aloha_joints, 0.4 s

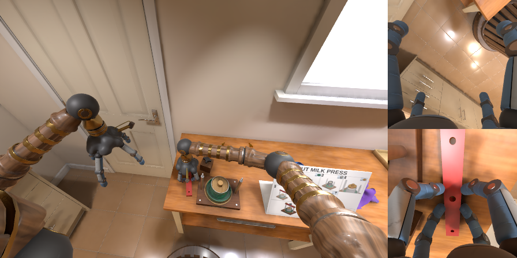R joints 14 58 -98 89 59 -85 25, 562 93 882, -3 -5 -100, 59 81 -5, 47, tips 0 -34 179, 33 2 178, 2 33 178, -32 -2 178. L joints -97 -66 102 138 82 -115 140, 444 386 1194, 0 0 -100, 0 -100 0, 195, tips 0 110 179, 110 0 179, 0 -110 179, -110 0 179. Torso joints 502. Base. Camera 117 12 1749, 70 8 -71, 11 -99 0
[-1.686, -1.158, 1.781, 2.408, 1.430, -2.010, 2.448, 1.00, 0.000, 0.110, 0.179, 0.110, 0.000, 0.179, 0.000, -0.110, 0.179, -0.110, 0.000, 0.179, 0.237, 1.020, -1.708, 1.548, 1.034, -1.489, 0.443, 0.24, 0.000, -0.034, 0.179, 0.033, 0.002, 0.178, 0.002, 0.033, 0.178, -0.032, -0.002, 0.178, 0.502, 0.000, 0.000, 0.000]

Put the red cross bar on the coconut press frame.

[-1.685, -1.158, 1.781, 2.411, 1.429, -2.010, 2.449, 1.00, 0.000, 0.110, 0.179, 0.110, 0.000, 0.179, 0.000, -0.110, 0.179, -0.110, 0.000, 0.179, 0.235, 1.059, -1.699, 1.593, 1.068, -1.518, 0.423, 0.16, 0.000, -0.021, 0.174, 0.017, -0.004, 0.171, -0.002, 0.018, 0.172, -0.018, 0.002, 0.172, 0.503, 0.000, 0.000, 0.000]
